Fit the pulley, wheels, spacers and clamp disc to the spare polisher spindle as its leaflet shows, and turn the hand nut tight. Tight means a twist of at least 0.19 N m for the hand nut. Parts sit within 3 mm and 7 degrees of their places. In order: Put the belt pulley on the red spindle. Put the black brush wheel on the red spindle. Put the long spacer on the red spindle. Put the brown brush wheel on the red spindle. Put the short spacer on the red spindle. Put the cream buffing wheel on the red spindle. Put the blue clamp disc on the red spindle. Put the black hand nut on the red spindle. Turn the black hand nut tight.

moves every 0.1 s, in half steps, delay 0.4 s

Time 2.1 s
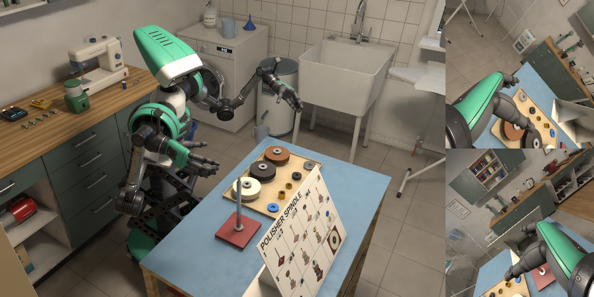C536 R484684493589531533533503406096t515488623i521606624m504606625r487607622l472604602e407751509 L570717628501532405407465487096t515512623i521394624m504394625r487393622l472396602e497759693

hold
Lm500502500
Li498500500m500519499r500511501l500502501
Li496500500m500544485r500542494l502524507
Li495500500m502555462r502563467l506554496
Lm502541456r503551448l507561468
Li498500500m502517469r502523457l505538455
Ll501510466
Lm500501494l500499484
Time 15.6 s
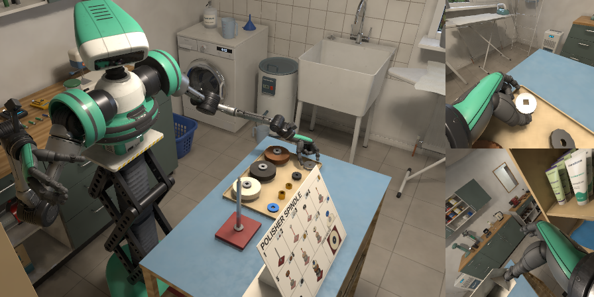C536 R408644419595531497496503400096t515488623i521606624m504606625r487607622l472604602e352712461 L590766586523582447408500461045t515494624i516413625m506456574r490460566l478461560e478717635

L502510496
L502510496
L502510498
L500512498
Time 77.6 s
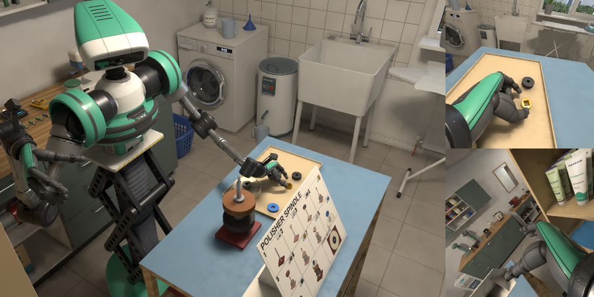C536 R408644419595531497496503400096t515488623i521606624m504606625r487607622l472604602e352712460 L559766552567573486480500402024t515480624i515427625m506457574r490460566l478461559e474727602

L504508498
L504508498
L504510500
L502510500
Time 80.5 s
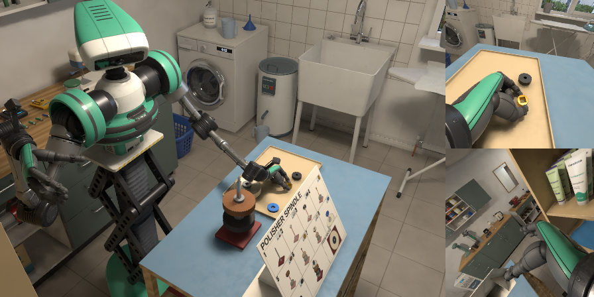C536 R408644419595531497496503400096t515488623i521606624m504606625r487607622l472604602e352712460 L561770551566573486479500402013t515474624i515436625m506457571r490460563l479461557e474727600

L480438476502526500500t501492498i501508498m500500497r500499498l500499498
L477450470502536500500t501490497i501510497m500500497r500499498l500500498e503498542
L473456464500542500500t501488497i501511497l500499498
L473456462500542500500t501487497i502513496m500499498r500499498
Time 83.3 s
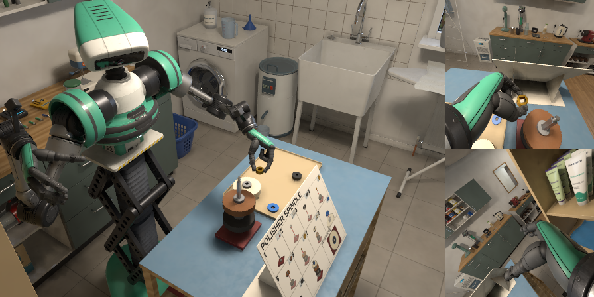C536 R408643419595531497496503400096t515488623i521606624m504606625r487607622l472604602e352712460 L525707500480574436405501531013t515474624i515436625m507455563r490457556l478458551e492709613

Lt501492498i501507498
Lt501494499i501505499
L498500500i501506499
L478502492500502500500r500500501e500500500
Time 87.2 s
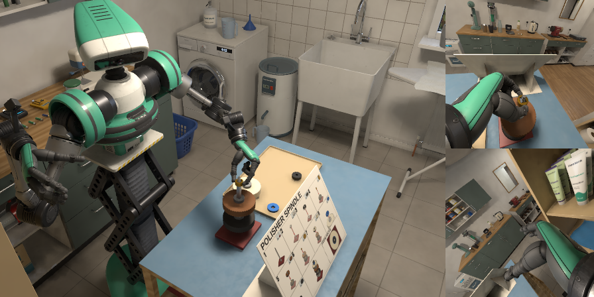C536 R408643419595531497496503400096t515488623i521606624m504606625r487607622l472604602e352712460 L509716492466572439413502550014t516474624i515436625m507455564r490457557l478458551e489714612

L500524500t499493498i500505499m500500499r500500499
L500518500
L502512500i501505499
hold
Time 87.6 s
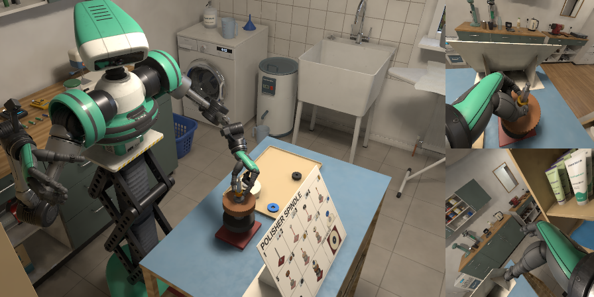C536 R408644419595531497496503400096t515488623i521606624m504606625r487607622l472604602e352712460 L509726492466572439413502550014t515475624i516436625m507455564r490457557l478458551e486717614

Lt499491498i501507498
Lt500489498i501509498
Lt500488497i501510497
Lt500494499i501505499
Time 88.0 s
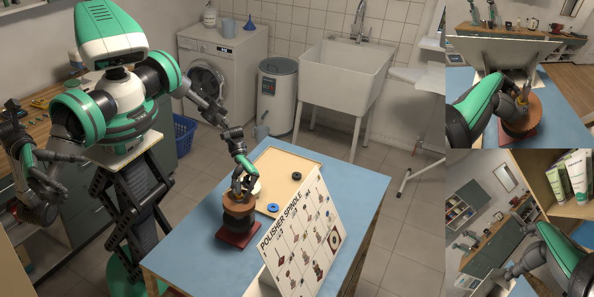C536 R408643419595531497496503400096t515488623i521606624m504606625r487607622l472604602e352712460 L509728492466572439413502550014t516474624i516436625m507455563r490457556l478458551e485718614

Lt500501500i500499500
hold
Lt500502500i500498500
Lt500502500i500498500
Lt500502500i500497500
Lt499509500i500489500m500501504r500502503l500500502
Lt499510500i499488500m500502507r500503504l500501503
Lt500507500m500502507r500502506l501503504
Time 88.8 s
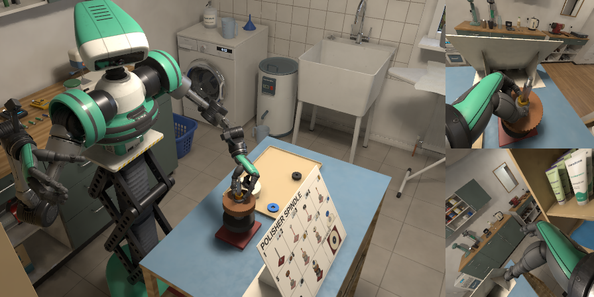C536 R408644419595531497496503400096t515488623i521606624m504606625r487607622l472604602e352712460 L509729492466572439413502550018t516477624i516434625m507455563r490457556l478458551e485718614

Lt500502500m500500506l501502505
Li500499500m500499505l500500503
Lr500500502l500500503
L504496508r500500502
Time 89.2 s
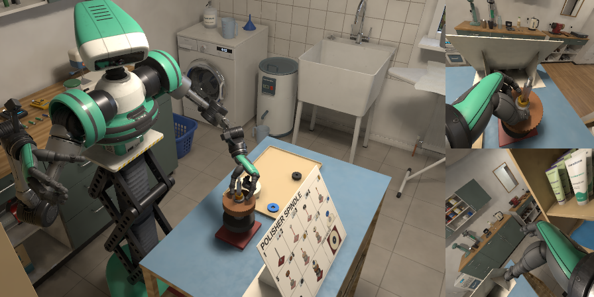C536 R408644419595531497496503400096t515488623i521606624m504606625r487607622l472604602e352712460 L509729492466572439413502550031t515486624i515422625m507457569r490460560l478460554e485718614

L512490524r500500502
L523486546r500500502l501500501
L529486567500498500500e507476562
L529500581500496500500
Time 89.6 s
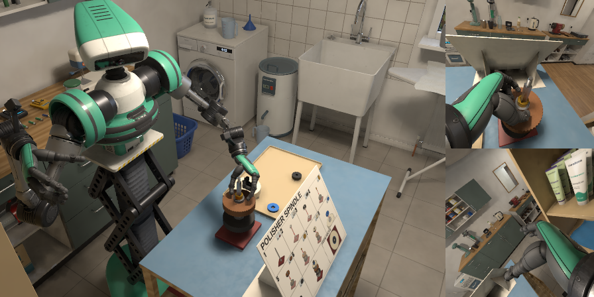C536 R408643419595531497496503400096t515488623i521606624m504606625r487607622l472604602e352712460 L509728492466572439413502550032t515486624i515422625m507456574r490460563l478461558e485718614

L522524588498492502500
L514546590498490502500
L508558588500488502500
L506560588500488502500
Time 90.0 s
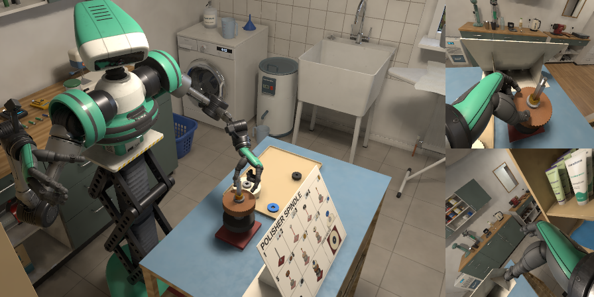C536 R408644419595531497496503400096t515488623i521606624m504606625r487607622l472604602e352712460 L514726504468572439413502548032t515486624i515422625m507456574r490460566l479461559e486714625

L506560586498488502500
L508558588498488502500
L508558586500488502500
L509556582500490502500
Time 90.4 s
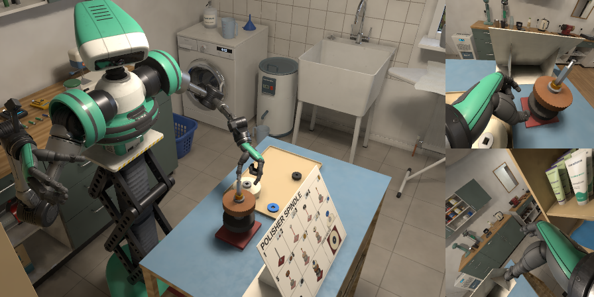C536 R408643419595531497496503400096t515488623i521606624m504606625r487607622l472604602e352712460 L517737522472571435409501541032t515486624i515422625m507456574r490460566l479461559e479711643

L507550572500490502500
L505542560498492502500
L503532546500494502500
L503522532500496500500
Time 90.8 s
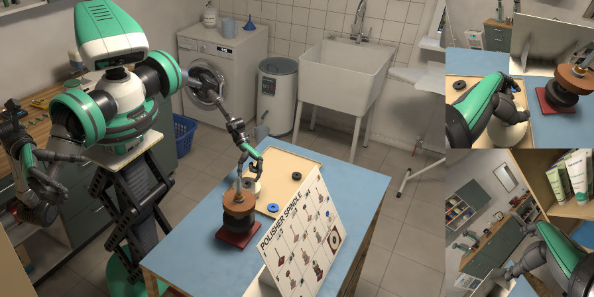C536 R408643419595531497496503400096t515488623i521606624m504606625r487607622l472604602e352712460 L519748539476570433406501534032t515486624i515422625m507456574r490460566l479461559e472703656

L502510514500498500500
hold
hold
L500500500
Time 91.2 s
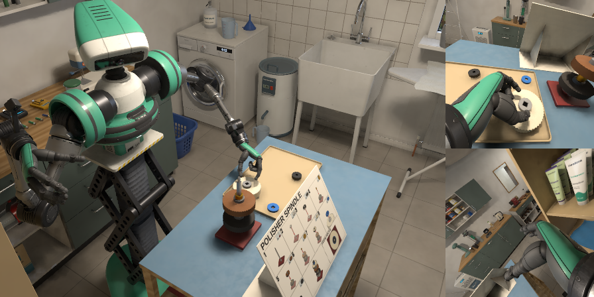C536 R408643419595531497496503400096t515488623i521606624m504606625r487607622l472604602e352712460 L520755549479569431404500529032t515486624i515422625m507456574r490460566l479461559e469699662

hold
L500502498
L498504494
L498506490
L498506490
L498508490
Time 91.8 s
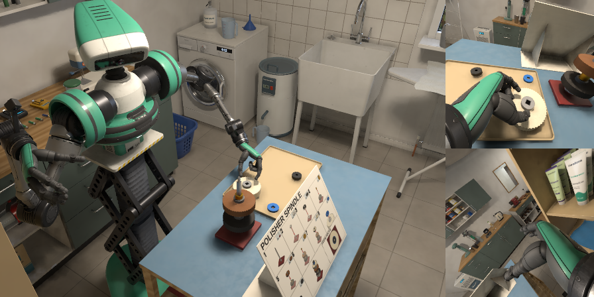C536 R408643419595531497496503400096t515488623i521606624m504606625r487607622l472604602e352712460 L520755549479569431404500529032t515486624i515422625m507456574r490460566l479461559e469699662

L498508490
L498508490
L498506490
L498506492
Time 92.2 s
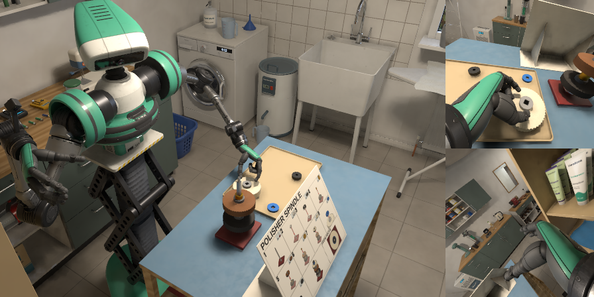C536 R408644419595531497496503400096t515488623i521606624m504606625r487607622l472604602e352712460 L519757547479569431404500529032t515486624i515422625m507456574r490460566l479461559e468702660

L498508492
L498510494
L498510496
L500510498
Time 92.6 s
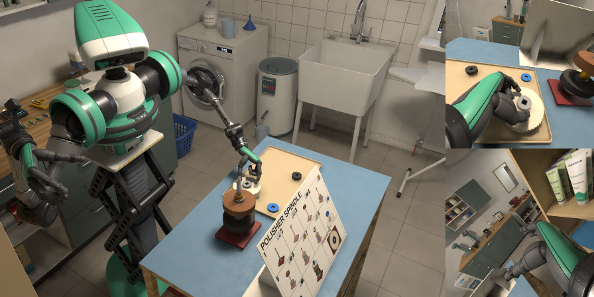C536 R408643419595531497496503400096t515488623i521606624m504606625r487607622l472604602e352712460 L519758545479569431404500529032t515486624i515422625m507456574r490460566l479461559e468705659

L500512498
L500512500
L498498500t499499500i500499500
L498498500
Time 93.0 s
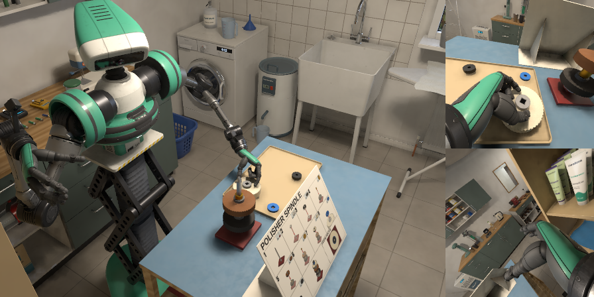C536 R408643419595531497496503400096t515488623i521606624m504606625r487607622l472604602e352712460 L519760544479569431404500529032t515486624i515422625m507456574r490460566l479461559e467706658

hold
hold
hold
hold
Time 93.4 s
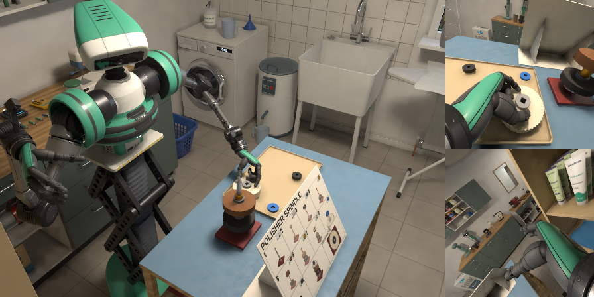C536 R408643419595531497496503400096t515488623i521606624m504606625r487607622l472604602e352712460 L519760544479569431404500529032t516485624i515421625m507456574r490460566l479461559e467707657

Lt499496500i500504500
Lt500495500i500505500
hold
Lt500496500i500504500
Lt499496500i500504500
Li500504500
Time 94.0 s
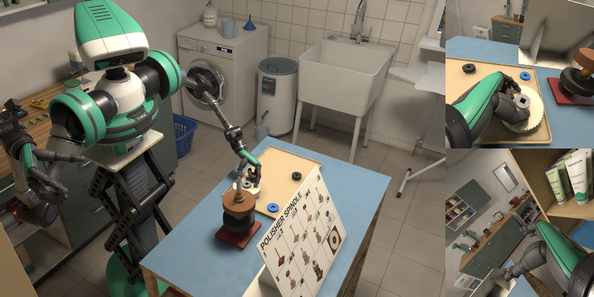C536 R408643419595531497496503400096t515488623i521606624m504606625r487607622l472604602e352712460 L519760544479569431404500529028t516483624i515424625m507456574r490460566l479461559e467707657

Lt499496500i500504500
Lt500499500i500501500
Lt500493499i501507499m500500499r500500499
Lt501486497i502513497m500500497r500500497l500500497
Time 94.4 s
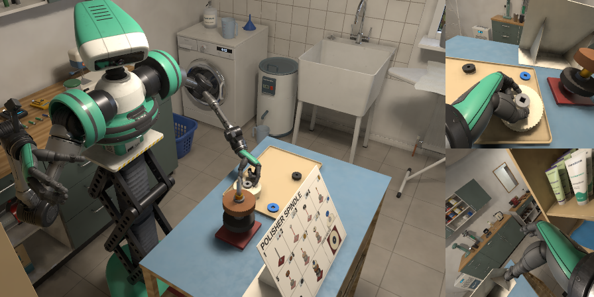C536 R408643419595531497496503400096t515488623i521606624m504606625r487607622l472604602e352712460 L519760544479569431404500529022t516479624i515429625m507456574r490460566l479461559e467707657

L500494500t501485496i502515496
L500480500t500491498i501509498m500500497r500500497
L500460498t500494499i500506499m500500497r500500497l501499498
L500440496m500500497l501499498
L498424488500496500500t501493499m500500497r500500497l501499498
L500412472500490500500t501491498i501509498m500500497l500500498
L501406458500482500500t501489498i501510498m500500497r500499497l500500498
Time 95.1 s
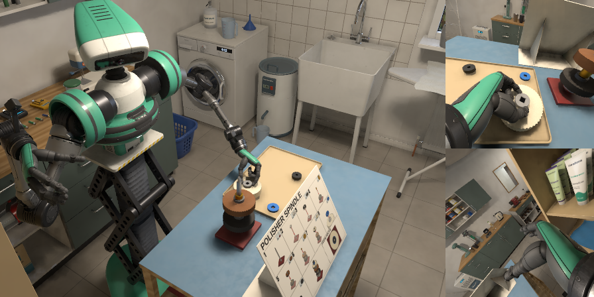C536 R408644419595531497496503400096t515488623i521606624m504606625r487607622l472604602e352712460 L519758544479570431404500529020t515478624i516430625m507456570r490460562l479461556e468706658

L503406448500478500500t501487497i502512497m500500497l500500498
L501408444500478500500t501486497i502514497r500499498l500499498
L501408442500478500500t501484497i502515496m500499498r500499499
L501408444500478500500r500499499l500499499e542534415
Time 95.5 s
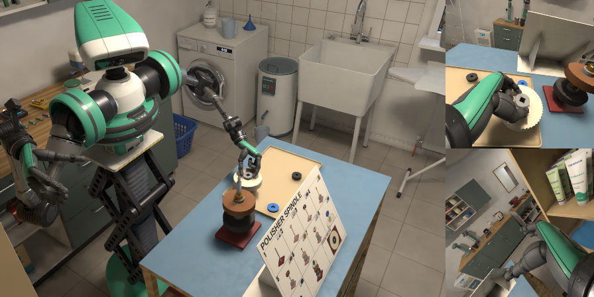C536 R408643419595531497496503400096t515488623i521606624m504606625r487607622l472604602e352712460 L519743541482570430403500525020t515478624i515430625m507456566r490460559l479460553e468707657

L503410444500478500500
L503410444500480500500r499499499
L503410444500480500500
L501414446500480500500
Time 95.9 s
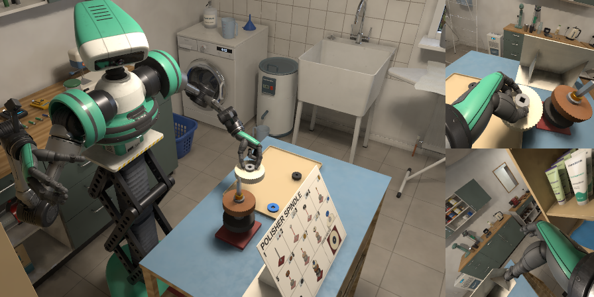C536 R408644419595531497496503400096t515488623i521606624m504606625r487607622l472604602e352712460 L520725529493570429400499509020t515477624i515430625m507456563r490459557l478459551e473717642

L501422450500480500500
L501434458500484500500
L501446468500488500500
L500462478500492498500
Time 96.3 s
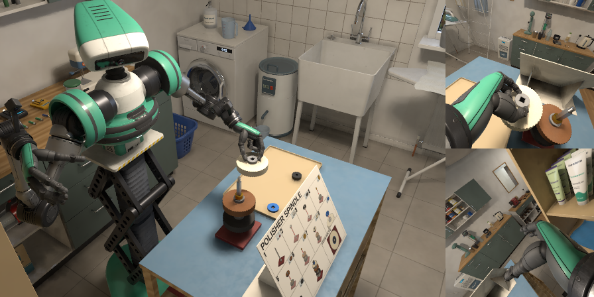C536 R408643419595531497496503400096t515488623i521606624m504606625r487607622l472604602e352712460 L521707518503570428400499495020t515477624i515430625m507455563r490458556l478459551e483719620

L502480490
hold
hold
L484500480498500500500
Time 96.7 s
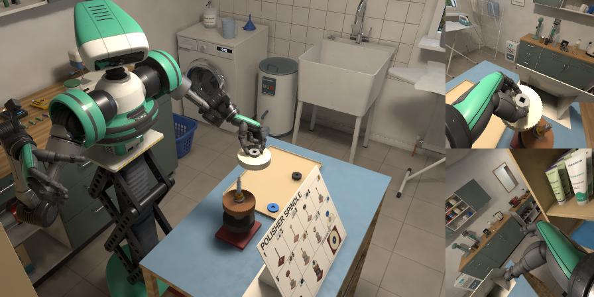C536 R408644419595531497496503400096t515488623i521606624m504606625r487607622l472604602e352712460 L521694510511570429401500485020t515477624i515430625m507455563r490458556l478459551e488715605

L467500457498502502500
L455500443498502502500e497498452
L457500443498502500500e497496456
L463500451496502500500e495496460
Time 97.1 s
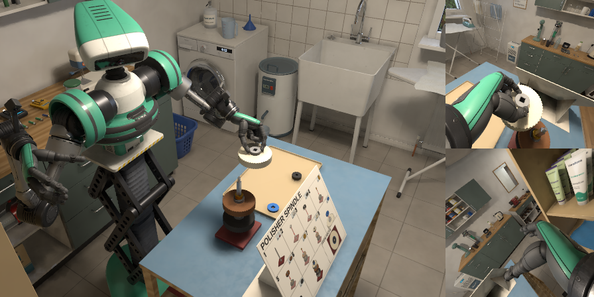C536 R408643419595531497496503400096t515488623i521606624m504606625r487607622l472604602e352712460 L522693509512570429401500484020t515477624i515430625m507455563r490458556l478459551e488715604

L469500459
L475500470498502500500
L478502476
L488506486
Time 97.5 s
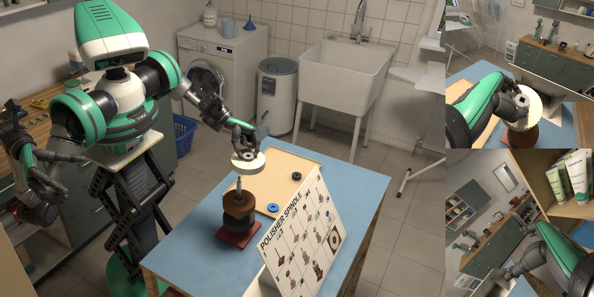C536 R408644419595531497496503400096t515488623i521606624m504606625r487607622l472604602e352712460 L514693500511569428401499485020t515477624i515430625m507455563r490458556l478459551e487715596

L494510492
L500510498
hold
hold
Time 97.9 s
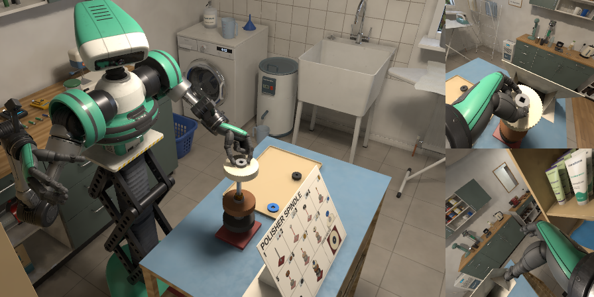C536 R408644419595531497496503400096t515488623i521606624m504606625r487607622l472604602e352712460 L509693493510568427401499486020t515477624i515430625m507455563r490458556l478459551e486715590

hold
hold
L498500502
L498504504500502500500
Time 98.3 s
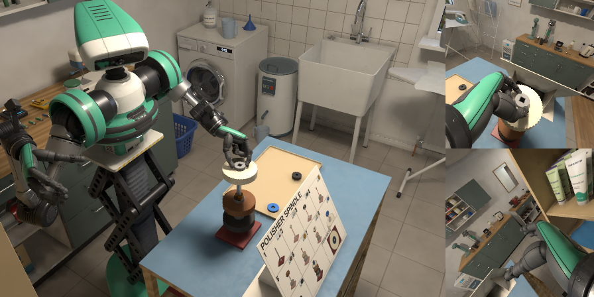C536 R408644419595531497496503400096t515488623i521606624m504606625r487607622l472604602e352712460 L508695492510568427401499486020t515477624i515430625m507455563r490458556l478459551e485715590

L500508504
L500510502
L500510500
L498510500
L500510500
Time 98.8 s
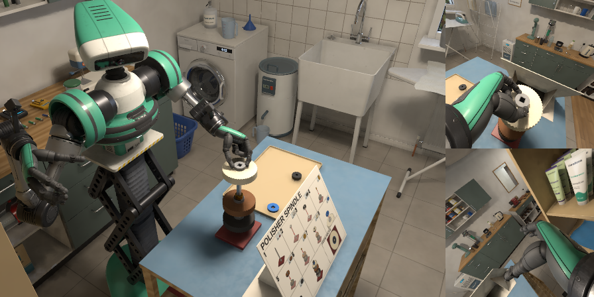C536 R408644419595531497496503400096t515488623i521606624m504606625r487607622l472604602e352712460 L508696492509568427401499487020t515477624i515430625m507455563r490458556l478459551e485716591

L500510500
L500510500
L500510500
L500510500
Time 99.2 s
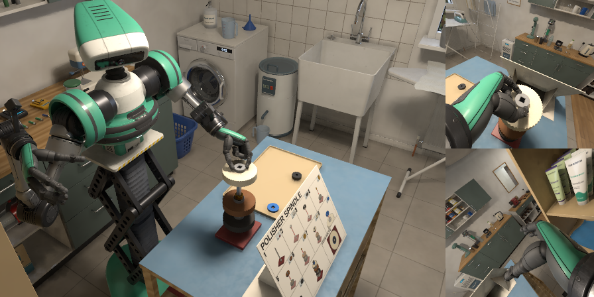C536 R408644419595531497496503400096t515488623i521606624m504606625r487607622l472604602e352712460 L508698492509568427401499487020t515477624i515430625m507455563r490458556l478459551e484717592

L500510502
L500510502
L500512500
L500510500
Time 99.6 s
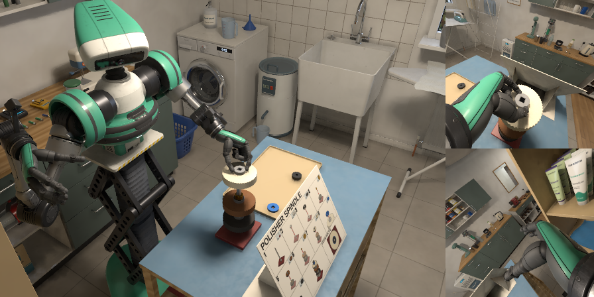C536 R408644419595531497496503400096t515488623i521606624m504606625r487607622l472604602e352712460 L508700492509568427401499487020t515477624i515430625m507455563r490458556l478459551e484718593

hold
hold
hold
hold
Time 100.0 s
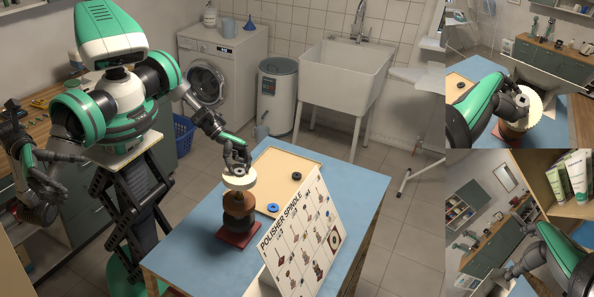C536 R408643419595531497496503400096t515488623i521606624m504606625r487607622l472604602e352712460 L508702492509568427401499487020t516478624i515430625m507455563r490458556l478459551e483718594

L500516500e500502510
L500534500e496508518
L500546500e492512522
L502542500
L502534500
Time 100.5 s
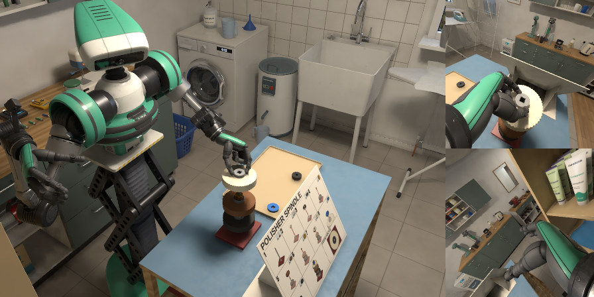C536 R408644419595531497496503400096t515488623i521606624m504606625r487607622l472604602e352712460 L508703492509568427401499487020t515478624i515430625m507455563r490458556l478459551e483719595

L502526502
L502520500
L502516500
hold
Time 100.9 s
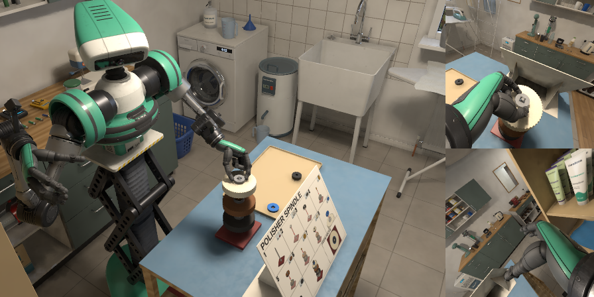C536 R408643419595531497496503400096t515488623i521606624m504606625r487607622l472604602e352712460 L508711492509568427401499487020t515478624i515431625m507455563r490458556l478459551e481721599

hold
L502504500
hold
hold
